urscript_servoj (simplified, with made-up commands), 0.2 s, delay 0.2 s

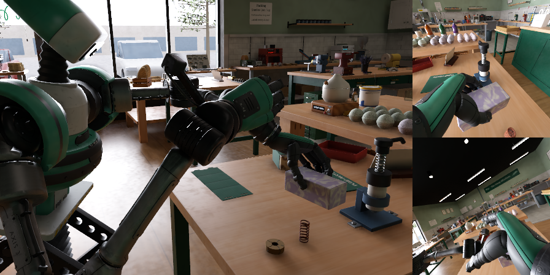R joints 32 32 9 121 -84 58 -147, 477 -139 1175, -2 98 -19, 90 10 43, 96, tips 15 -12 123, 21 106 124, 4 106 125, -13 107 122, -28 104 102. L joints 101 21 -94 87 -136 59 -64, 659 -54 963, 28 -51 -82, -91 -40 -6, 55, tips 15 -12 125, 21 -83 125, 4 -81 125, -13 -78 121, -27 -88 110. Torso joints 209. Base. Camera 406 -757 1269, 0 96 -27, 100 -1 -2
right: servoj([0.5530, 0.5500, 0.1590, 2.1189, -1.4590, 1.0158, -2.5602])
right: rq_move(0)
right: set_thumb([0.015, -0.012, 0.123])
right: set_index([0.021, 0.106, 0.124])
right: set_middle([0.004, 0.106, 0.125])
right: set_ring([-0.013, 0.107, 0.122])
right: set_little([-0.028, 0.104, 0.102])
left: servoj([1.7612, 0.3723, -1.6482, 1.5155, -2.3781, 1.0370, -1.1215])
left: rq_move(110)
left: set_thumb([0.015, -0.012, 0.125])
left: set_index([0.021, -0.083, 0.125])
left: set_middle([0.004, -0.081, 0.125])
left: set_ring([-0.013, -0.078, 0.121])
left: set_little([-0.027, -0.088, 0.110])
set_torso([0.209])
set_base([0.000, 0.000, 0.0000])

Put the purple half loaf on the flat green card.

right: servoj([0.5525, 0.5505, 0.1574, 2.1233, -1.4625, 1.0140, -2.5566])
left: servoj([1.7628, 0.3778, -1.6469, 1.5225, -2.3777, 1.0385, -1.1208])
left: rq_move(149)
left: set_thumb([0.017, -0.044, 0.117])
left: set_index([0.021, -0.065, 0.122])
left: set_middle([0.004, -0.069, 0.123])
left: set_ring([-0.012, -0.074, 0.121])
left: set_little([-0.027, -0.089, 0.110])
set_base([-0.014, 0.043, -0.0706])
